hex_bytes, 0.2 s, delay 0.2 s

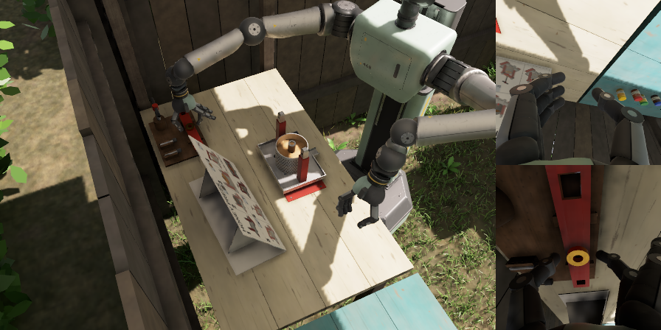R -287 1315 1166, 9 98 -18, 92 -1 40, 56, tips 0 -38 145, 23 103 129, 0 36 147, -23 101 131. L 276 1144 631, -32 91 -26, 63 0 -78, 43, tips 0 31 145, 23 -29 146, 0 -29 146, -23 -29 146. Base. Camera 1366, -3 81 59, 100 4 0

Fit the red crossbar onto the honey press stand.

7FC7FC81F800800800AD58008288018008008008007D4801800800800800800800800800800A93800800800800800800800800800800800800800800800
